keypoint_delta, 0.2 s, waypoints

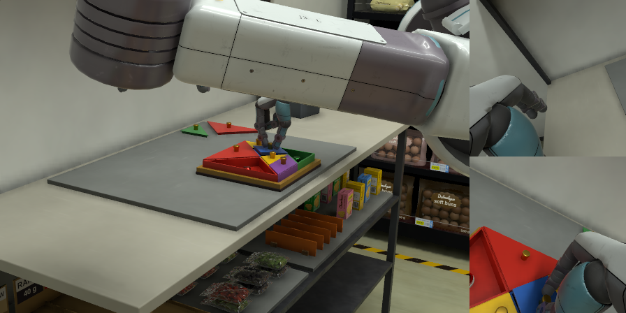R 104 472 1664, -5 100 -6, -80 0 61, 2, tips 22 42 153, 24 73 155, 9 56 79. L -124 223 1169, 0 100 0, 99 0 -17, 119, tips 22 14 152, 30 -130 154, 6 -130 154. Camera 549, 1 30 96, 100 -2 0

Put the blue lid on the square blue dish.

R498503494499500512506500507t501506499i501493498m500500500 L500500500
